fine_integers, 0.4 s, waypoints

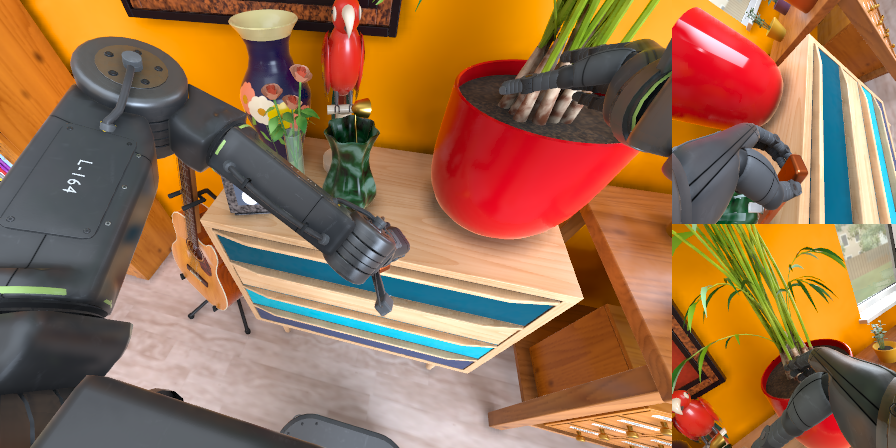R 485 -119 1250, 66 64 -38, 71 -70 6, 81, tips 13 -10 103, 18 89 104, 3 90 105, -11 90 102, -24 88 86. L 431 8 922, 23 25 -94, -72 69 0, 21, tips 13 -22 104, 22 -55 105, 8 -56 106, -8 -34 48, -18 -34 44. Camera 129 18 1371, 63 16 -76, 24 -97 0
48521,-11874,124958,-21303,-9441,-14666,8060,1252,-1035,10329,1775,8898,10427,330,8962,10528,-1055,8989,10218,-2366,8784,8576,43103,750,92179,-11033,25920,1963,2134,1301,-2165,10413,2157,-5499,10488,802,-5620,10553,-806,-3422,4799,-1808,-3383,4373

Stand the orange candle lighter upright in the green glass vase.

48514,-11883,124956,-21299,-9445,-14682,8060,1252,-1034,10329,1776,8898,10428,330,8961,10528,-1056,8989,10218,-2366,8784,8576,43071,676,92817,-11189,25925,1901,615,2101,-6465,7813,1708,-3361,9575,377,-3322,9333,-806,-3522,4699,-1808,-3483,4273
